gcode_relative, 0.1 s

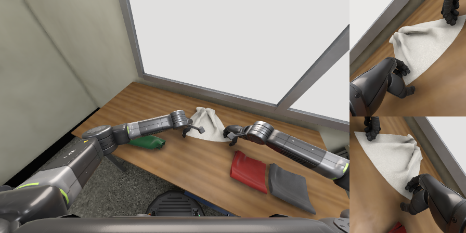R 405 -306 857, -9 -1 -100, 99 14 -9, 40, tips 15 19 124, 21 74 125, 4 75 125, -12 74 122, -27 77 109. L 456 -71 858, -8 4 -100, -89 45 9, 40, tips 15 -20 124, 21 -74 125, 5 -74 125, -12 -74 121, -28 -76 109. Base. Head 0 49. Camera 73 -3 1445, 66 0 -76, 0 -100 0

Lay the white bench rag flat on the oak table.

T1 G91 G1 X-4.4 Y2.2 Z0.2 A0.1 B-0.4 C-2.2 S40.7
T2 G91 G1 X-1.9 Y3.6 Z0.0 A0.0 B0.0 C0.0 S39.8
